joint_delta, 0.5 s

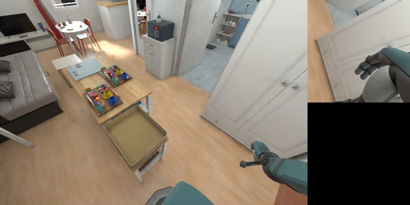R joints 0 7 144 -19 -29, 487 1 1036, 23 -29 -93, 91 39 11, 56, tips 15 11 124, 21 83 126, 4 82 126. Torso joints 700. Base. Head 46 49. Camera -9 229 1649, 46 47 -75, 72 -70 0

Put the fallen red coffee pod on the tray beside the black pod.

R501500499501500501t500500500i500500500m500500500 B619499491 E500500
